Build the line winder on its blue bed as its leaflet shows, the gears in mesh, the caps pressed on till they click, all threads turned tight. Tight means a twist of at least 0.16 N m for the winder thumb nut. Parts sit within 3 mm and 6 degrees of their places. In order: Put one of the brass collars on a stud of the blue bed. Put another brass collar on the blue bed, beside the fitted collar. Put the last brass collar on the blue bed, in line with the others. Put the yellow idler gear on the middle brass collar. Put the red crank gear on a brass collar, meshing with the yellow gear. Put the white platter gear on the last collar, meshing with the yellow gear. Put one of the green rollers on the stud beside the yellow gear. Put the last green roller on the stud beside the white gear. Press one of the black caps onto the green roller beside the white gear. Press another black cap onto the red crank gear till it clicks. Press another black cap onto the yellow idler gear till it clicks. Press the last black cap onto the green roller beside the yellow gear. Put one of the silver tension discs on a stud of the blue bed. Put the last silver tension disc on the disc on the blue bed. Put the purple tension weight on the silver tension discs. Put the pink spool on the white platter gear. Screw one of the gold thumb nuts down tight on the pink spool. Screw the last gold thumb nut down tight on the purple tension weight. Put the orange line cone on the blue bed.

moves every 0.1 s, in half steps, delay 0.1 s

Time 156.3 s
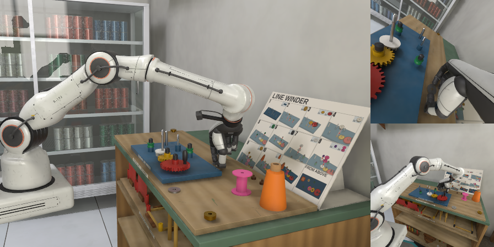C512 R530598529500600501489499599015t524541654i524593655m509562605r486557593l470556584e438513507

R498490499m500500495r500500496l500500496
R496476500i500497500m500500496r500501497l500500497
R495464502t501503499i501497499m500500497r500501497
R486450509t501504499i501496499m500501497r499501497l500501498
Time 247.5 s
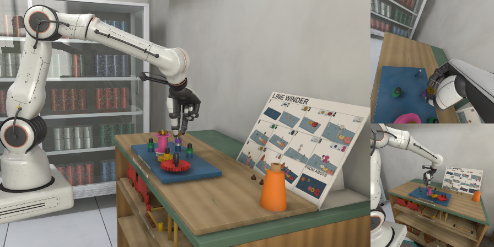C512 R494572555500600500528500596022t522546676i534589678m508589677r486561579l469559572e390481516

hold
hold
R497500501500528500500
R497500501500556500500
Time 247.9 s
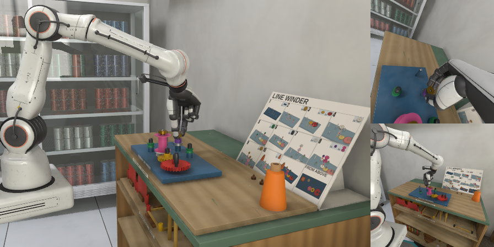C512 R494574554500600500528500596022t522546676i534588678m509589678r486561579l469559572e391481516

R497500501499564497500
R497500501499562497500
R497498501499540497500t503509498
hold
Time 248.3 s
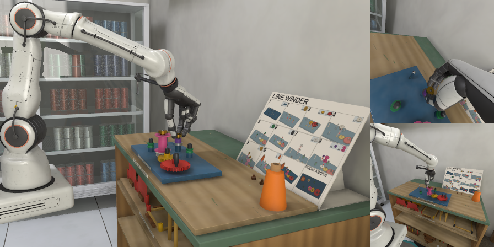C512 R494574555499600500569501572021t520546676i534588677m509589678r486561579l469559572e377479516

hold
R500500500501500498500
hold
hold
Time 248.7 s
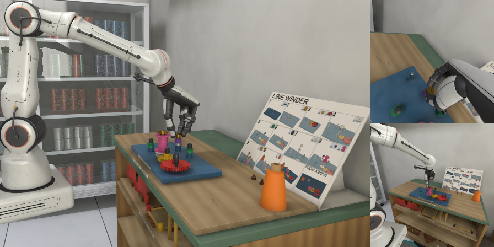C512 R494574555500600500571500571022t521545676i534588677m509589678r486561579l469559572e376479516

Rt502507499i499498500m499497499
R501498498t501502500i500499500m500499500
R512500492t500499500i500501500m500501500
R529504486m500501500
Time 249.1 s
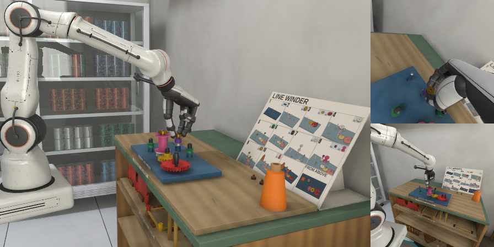C512 R494573554500600500570500571023t521545677i534589678m509589678r486561579l469559572e377479516

R549504491t499499500i500502500m500503500
R558500506t500499500i500502500m500503500
R551500529t500495500i500506500m500506500r500499502l500499502
R536500545t500494500m500506500
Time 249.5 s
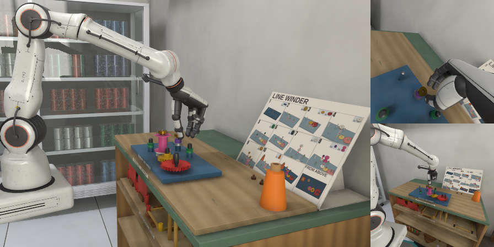C512 R505574554500600500570500571028t521542677i534591678m509592678r486561579l469559572e388480517

R519498533t500495500i500504500r500497508l500499506
R506496513i500502500r500498506l502496506
Rl501498507
Rr500500503l501499506
